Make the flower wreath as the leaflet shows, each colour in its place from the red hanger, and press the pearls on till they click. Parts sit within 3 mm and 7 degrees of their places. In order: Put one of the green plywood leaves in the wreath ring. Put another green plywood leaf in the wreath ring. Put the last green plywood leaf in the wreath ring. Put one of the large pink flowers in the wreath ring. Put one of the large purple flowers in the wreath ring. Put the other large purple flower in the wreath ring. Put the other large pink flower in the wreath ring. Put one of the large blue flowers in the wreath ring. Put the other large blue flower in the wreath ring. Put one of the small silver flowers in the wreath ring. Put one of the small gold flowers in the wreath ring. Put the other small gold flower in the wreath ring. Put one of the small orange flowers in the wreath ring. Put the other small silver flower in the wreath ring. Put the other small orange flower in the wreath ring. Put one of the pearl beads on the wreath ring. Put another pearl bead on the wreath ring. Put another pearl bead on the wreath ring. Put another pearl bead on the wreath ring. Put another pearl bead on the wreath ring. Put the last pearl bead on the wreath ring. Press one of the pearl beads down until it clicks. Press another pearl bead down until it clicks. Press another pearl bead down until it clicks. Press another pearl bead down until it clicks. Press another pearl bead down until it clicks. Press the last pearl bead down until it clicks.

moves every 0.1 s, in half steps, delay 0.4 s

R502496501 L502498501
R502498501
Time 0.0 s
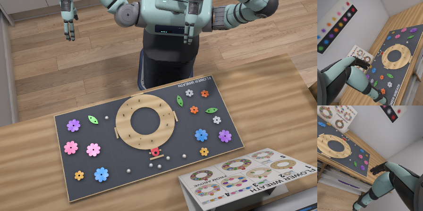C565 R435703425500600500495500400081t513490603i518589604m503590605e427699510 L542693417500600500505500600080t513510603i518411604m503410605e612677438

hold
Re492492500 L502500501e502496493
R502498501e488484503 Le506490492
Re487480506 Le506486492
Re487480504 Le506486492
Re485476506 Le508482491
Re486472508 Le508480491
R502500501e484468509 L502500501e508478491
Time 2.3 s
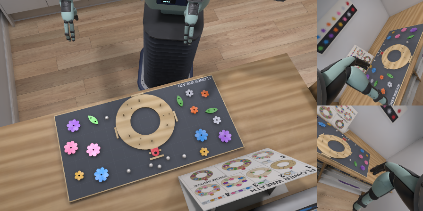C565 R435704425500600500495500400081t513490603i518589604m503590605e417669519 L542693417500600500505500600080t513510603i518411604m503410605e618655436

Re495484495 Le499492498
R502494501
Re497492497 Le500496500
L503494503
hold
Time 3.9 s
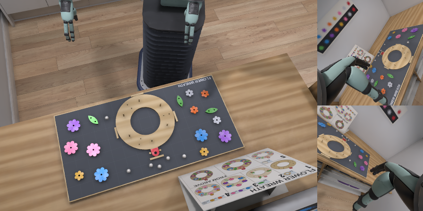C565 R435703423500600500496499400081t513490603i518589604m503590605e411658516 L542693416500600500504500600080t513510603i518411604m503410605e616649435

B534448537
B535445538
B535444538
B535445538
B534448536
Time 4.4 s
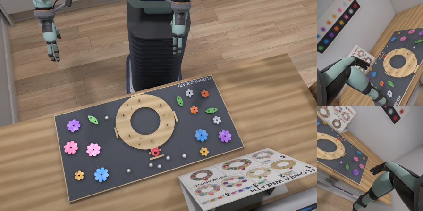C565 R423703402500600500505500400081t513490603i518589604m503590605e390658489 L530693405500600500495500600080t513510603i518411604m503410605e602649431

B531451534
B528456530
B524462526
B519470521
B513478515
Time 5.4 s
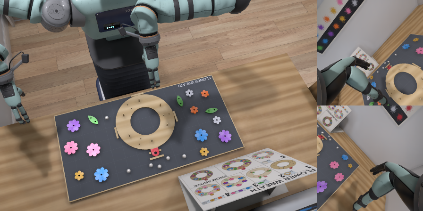C565 R405704341500600500530500405081t513490603i518589604m503590605e353658423 L508693370500600501470500595080t513510603i518411604m503410605e574648415

hold
hold
hold
hold
hold
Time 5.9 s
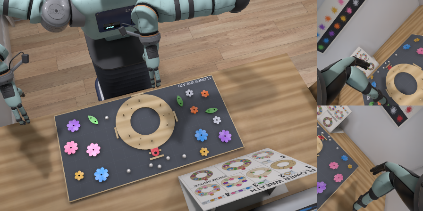C565 R406703341500600500530500405081t513490603i518589604m503590605e352658421 L509693371500600500469500595080t513510603i518411604m503410605e573648415

hold
Li501500500
Li502500500m501500500
R501498502 L501498502m502500500
hold
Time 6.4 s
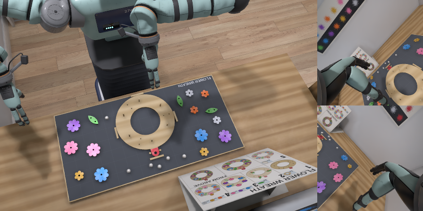C565 R405703340500600500530500405081t513490603i518589604m503590605e352658421 L508693370500600500469500595080t513510603i518411604m503410605e573648415

hold
hold
hold
hold
hold
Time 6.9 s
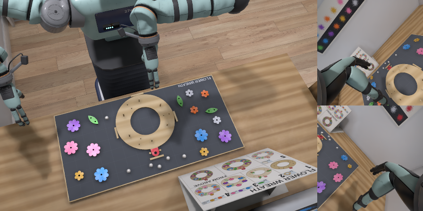C565 R405704340500600500530500405081t513490603i518589604m503590605e352658421 L508693370500600500469500595080t513510603i520411604m505410605e573649415

Ri501500500
Rm501500500
Ri502500500m502500500
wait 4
R505504505500494500500t500501500i500497501m500499500 L505508505500506500500t500499500i500503501m500501500
R510512507500486500500t500506501i500491501m500493500 L512522507500514500500t500494501i500509501m500507500
R517522510500476500500t500511501i500486501m500488500 L519538509500524500500t500489501i500514501m500512500
R522532510500468500500t500515501i500488500m500488500 L524552512500532500500t500485501i500512500m500512500
R524538512500464500500t500513500i500490500m500488500 L526560511500536500500t500487500i500510500m500512500
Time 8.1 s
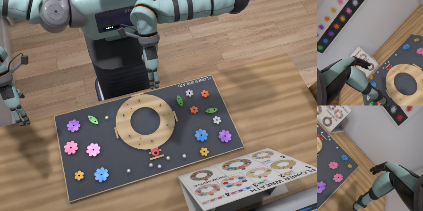C565 R405704340500600500530500405081t513490603i520589604m505590605e352658421 L508693370500600500469500595080t513510603i520411604m505410605e573649415

R522538512500462500500t500511500i500491500m500488500 L526562511500536500500t500489500i500509500m500512500
R522538512500462500500t500505500i500496500m500495500 L527562513501538502500t500495500i500504500m500505500
R523538514500464500500t500505500i500496500m500495500 L527562513501538502500t500495500i500504500m500505500
R525540514500464500500t500509499i500496499m500496499 L529562513498538501500t500491499i500504499m500504499e544586537
R525540514500462500500t500501500i500498500m500498500 L529564513498538501500t500499500i500502500m500502500e539582543
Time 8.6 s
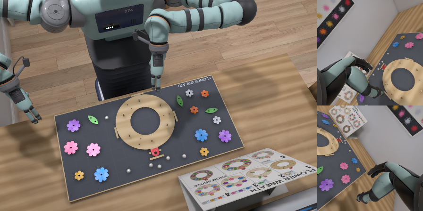C565 R410713342500600500556500417053t513506605i520571606m505573605e352660419 L513707372501600500497500600053t513494605i520429606m505427605e583663416

R524540512500462500500t500505500i500497500m500496500 L527564513500538500500t500495500i500503500m500504500e534570546
R524538512500462500500t500498500i500501500m500500501 L527562513500536500500t500502500i500499500m500500501e528562548
R522538512498462501500 L527562513500538500500
R522540512498462501500m500501500 L528564511500538500500m500499500
R522540512500462500500 L528564511500538500500
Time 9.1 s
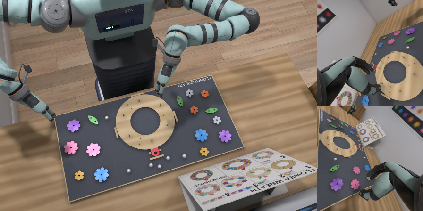C565 R417725345500600500581500442039t513514604i520565605m505566605e351663413 L521725375500600500533500594039t513486604i520435605m505434605e596685425

R523540514500462500500 L526562511500538500500
R523540514500462500500 L527562513500538500500
R522540512500464500500 L529560513500538500500
R524538512500464500500 L531554514500538500500
R524538512500462500500 L536548517499538498500
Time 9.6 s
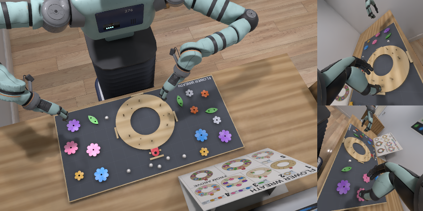C565 R422735348500600500596500471040t513513604i520566605m505566605e353668403 L527742377500600500562500579040t513487604i520434605m505434605e602699438

R522540512499462502500 L547538520498538499500
R522540512498462501500 L552528521498538501500
R522538512500462500500 L536528517500530500500
R522538512500464500500 L515528508501522498500
R522540512500464500500e528530459 L505516503499512498500
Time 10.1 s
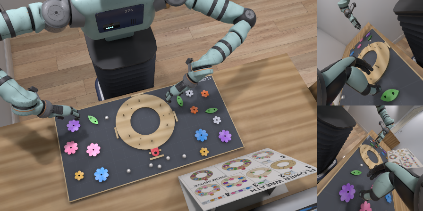C565 R429748351500600500599500511040t513513604i520566605m505566605e356676391 L537759381500600500587500549040t513487604i520434605m505434605e604706446

R522540512500462500500
R527532513498462501500 L501498502500500500500
R532522516498464501500
R537510521500462500500
R541502521501464502500
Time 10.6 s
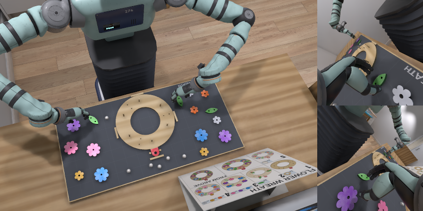C565 R436760354500600500589500546040t513513604i520566605m505566605e362685380 L544766384500600500596500529040t513487604i520434605m505434605e604709449

R534500517498472501500
R522500510500480500500
R510498507500488500500
hold
hold
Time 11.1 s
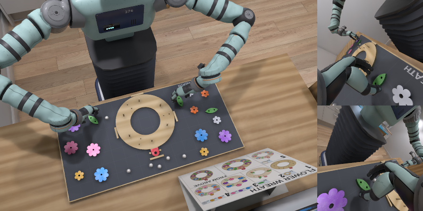C565 R444765358500600500570500572040t513513604i520566605m505566605e372693370 L544766384500600500596500529040t513487604i520434605m505434605e604709449

hold
hold
hold
R499496502 L499496502
L499494502
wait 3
